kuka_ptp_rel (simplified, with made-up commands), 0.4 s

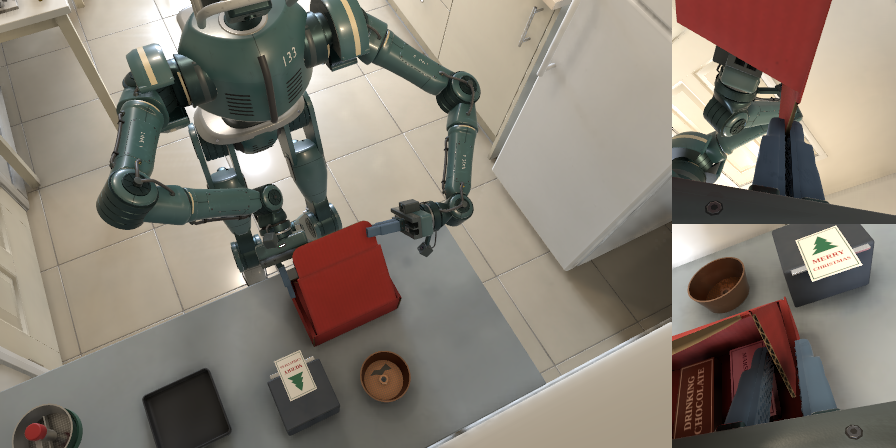R joints 106 22 -131 122 -155 76 131, 503 -98 116, 84 -2 -54, -7 -100 -7, 20. L joints 57 46 -71 82 -10 65 32, 477 87 199, -12 -99 12, 70 0 71, 2. Torso joints 388. Base. Camera 906 -219 1217, -41 21 -88, 43 90 2

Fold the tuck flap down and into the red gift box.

R: PTP_REL {A1 7.42, A2 6.86, A3 0.21, A4 12.07, A5 3.26, A6 -0.10, A7 -1.58}
R: GRIP(59.6)
L: PTP_REL {A1 0.06, A2 0.00, A3 -0.02, A4 0.15, A5 -0.05, A6 -0.17, A7 0.08}
L: GRIP(3.1)
